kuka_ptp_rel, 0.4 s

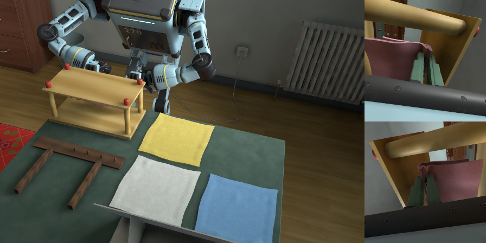R joints 111 28 -110 111 -41 -97 19, 608 -104 120, 95 -2 32, 32 0 -95, 8. L joints 111 28 -110 111 -41 -94 19, 611 96 121, 95 -2 32, -32 0 95, 8. Torso joints 262. Base. Camera 1726 567 981, -75 -15 -65, -25 97 7

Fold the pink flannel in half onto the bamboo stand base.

R: PTP_REL {A1 0.03, A2 -0.43, A3 0.42, A4 -2.09, A5 0.45, A6 1.53, A7 0.85}
R: GRIP(6.7)
L: PTP_REL {A1 0.64, A2 -0.57, A3 -0.34, A4 -2.18, A5 0.81, A6 1.22, A7 1.43}
L: GRIP(6.2)
SET_torso({t1 1.0})
